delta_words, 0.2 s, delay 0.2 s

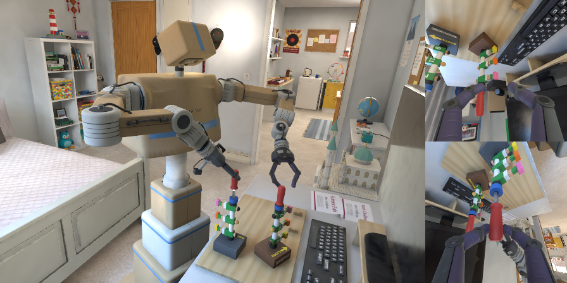R 99 415 855, 66 70 27, -38 0 92, 17, tips 0 -17 145, 0 16 146. L 308 482 937, 3 70 -72, 100 0 3, 41, tips 0 29 146, 0 -29 147. Base. Camera 1464, 2 33 95, 100 -5 0

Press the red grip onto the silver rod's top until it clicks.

R down 10 tipaway 0 close 15t500530484i500458473 L right 0 close 1t500499500i500500500 B500500500
